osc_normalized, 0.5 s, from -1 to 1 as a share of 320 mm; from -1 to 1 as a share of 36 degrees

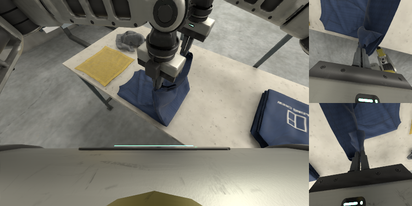R 492 -123 1062, 4 6 -100, 56 83 7, 5. L 322 -9 1062, 4 5 -100, -56 -83 -6, 2. Base. Head 0 62. Camera 104 0 1338, 47 0 -88, 0 -100 0

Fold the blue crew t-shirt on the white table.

[0.057, 0.085, -0.081, -0.028, 0.021, -0.001, 0.88, 0.057, 0.084, -0.082, -0.027, 0.024, 0.001, 1.00, 0.000, 0.000, 0.000, 0.000, 0.000]
